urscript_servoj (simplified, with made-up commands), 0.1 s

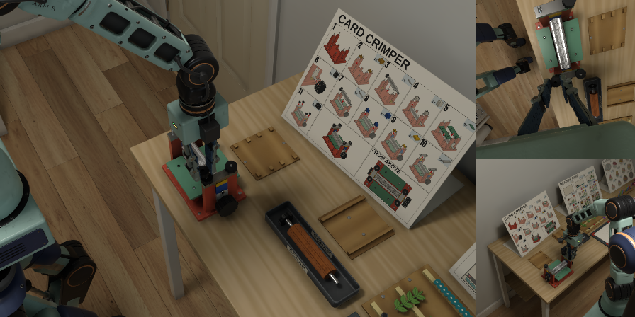R joints 34 19 18 121 -9 42 -99, 410 -128 163, 0 -1 -100, 100 -2 0, 24. Torso joints 376. Base. Camera 63 -766 1104, 35 51 -78, 83 -56 1
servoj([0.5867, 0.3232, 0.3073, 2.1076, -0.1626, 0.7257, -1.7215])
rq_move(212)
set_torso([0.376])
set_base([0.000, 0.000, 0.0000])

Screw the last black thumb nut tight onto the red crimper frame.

servoj([0.5598, 0.3022, 0.4210, 2.1590, -0.1914, 0.7035, -1.9516])
rq_move(254)
set_base([0.000, 0.000, 0.0003])
